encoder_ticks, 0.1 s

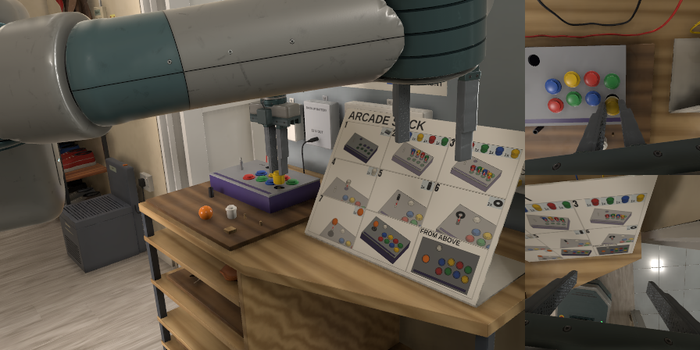R joints 95 33 -84 85 -87 99 -127, 677 -203 271, 0 0 -100, 0 -100 0, 128. L joints 88 46 -97 95 87 -81 70, 636 294 112, 0 0 -100, 34 -94 0, 23. Torso joints 726. Base. Camera 125 -826 496, 37 88 -31, 91 -41 -8
3129,2427,1095,3020,1062,3177,599,128,3048,2572,942,3133,3043,1122,2841,23,726,0,0,2048

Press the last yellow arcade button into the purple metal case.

3129,2427,1095,3020,1062,3177,599,128,3042,2571,941,3131,3040,1126,2841,0,726,0,0,2048
